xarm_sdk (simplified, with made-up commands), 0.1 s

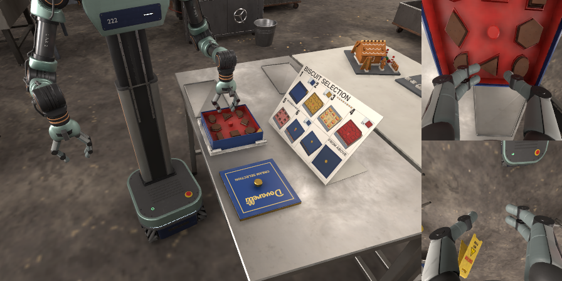R 401 -340 153, 0 0 -100, 0 100 0, 50, tips 0 -34 145, 12 33 146, -12 33 146. L 317 294 85, 0 0 -100, -20 -98 0, 41, tips 0 30 145, 12 -28 147, -12 -28 147. Base. Camera 1267 -223 822, -69 32 -65, 44 90 -4
right.set_servo_cartesian([401.5, -340.3, 153.0, -180.0, -0.1, 180.0])
right.set_gripper_position(334)
right.move_thumb(0.0, -34.1, 145.4)
right.move_index(11.5, 32.5, 146.4)
right.move_middle(-11.5, 32.5, 146.4)
left.set_servo_cartesian([316.9, 294.0, 85.1, 179.8, 0.2, -11.6])
left.set_gripper_position(278)
left.move_thumb(0.0, 29.9, 145.5)
left.move_index(11.5, -28.2, 146.8)
left.move_middle(-11.5, -28.5, 146.8)
base.move(0.0, 0.0, 0.0)

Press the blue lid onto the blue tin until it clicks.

right.set_servo_cartesian([401.2, -340.2, 153.1, -179.9, -0.1, 180.0])
right.set_gripper_position(333)
right.move_thumb(0.0, -33.8, 145.1)
right.move_index(11.5, 32.8, 146.4)
right.move_middle(-11.5, 32.8, 146.4)
left.set_servo_cartesian([316.9, 293.7, 86.8, 179.9, 0.2, -11.6])
left.set_gripper_position(276)
left.move_thumb(0.0, 30.0, 145.4)
left.move_index(11.5, -28.9, 146.8)
left.move_middle(-11.5, -28.6, 146.8)
